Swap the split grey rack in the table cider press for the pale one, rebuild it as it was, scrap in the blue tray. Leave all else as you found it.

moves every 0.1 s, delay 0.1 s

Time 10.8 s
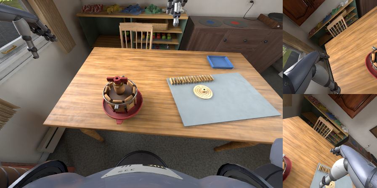C553 R527528355500600500502500600096t515488623i521606624m504606625r487607622l472604602e594514299 L410548342500600500499500400096t515512623i521394624m504394625r487393622l472396602e368548269

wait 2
Ri501500500r500489501l500498501
Ri502500500m501500500r500458494l502476507
Ri502500500m502500500r502437467l506446496
Rm502500500r503451448l507440468
Rl505463455
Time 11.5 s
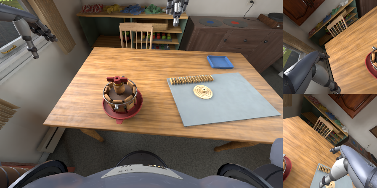C553 R527528355500600500502500600096t515488623i523605624m505606625r489549601l476561605e594514299 L410548342500600500499500400096t515512623i521394624m504394625r487393622l472396602e368548269

Rl501490466
Rl500500486
Rr500500495l500501494
hold
Rr500500498 Li501500500r500511501l500502501
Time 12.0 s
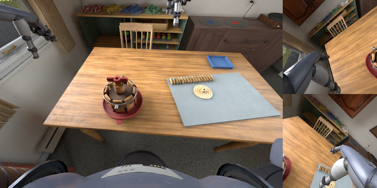C553 R527528355500600500502500600096t515488623i523606624m506606625r490540568l478539561e594514299 L410548342500600500499500400096t515512623i521394624m504394625r487393622l472396602e368548269

Rr500500499 Li502500500m501500500r500542494l502524507
Li502500500m502500500r502563467l506554496
Lr503549448l507560468
Lr502522458l505537455
Ll501510466
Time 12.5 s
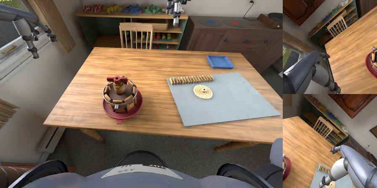C553 R527528355500600500502500600096t515488623i523606624m506606625r490540566l479539560e594514299 L410548342500600500499500400096t515512623i523394624m506394625r490460580l478459585e368548269

Ll500500486
Lr500500498l500498495
Lr500500498l501500498 B505500494
Lr500500498l501500498 B515500481
R501501502 Lr500500498l500500498 B524499469
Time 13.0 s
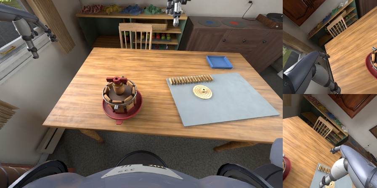C553 R527528355500600500502500600096t515488623i523606624m506606625r490540566l479539560e594514300 L410548342500600501499501400096t515512623i523394624m506394625r490461569l479461561e368548268

R503503505 L503502506 B525499467
B516500481
R500499498 L500498497r500499499
R496495491
L496497490r500499499
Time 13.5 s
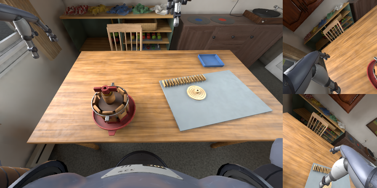C554 R527529354500600499502501600096t515488623i523606624m506606625r490540566l479539560e593514298 L410549342500600499498499400096t515512623i523394624m506394625r490460567l478461559e367548268

hold
hold
hold
hold
hold
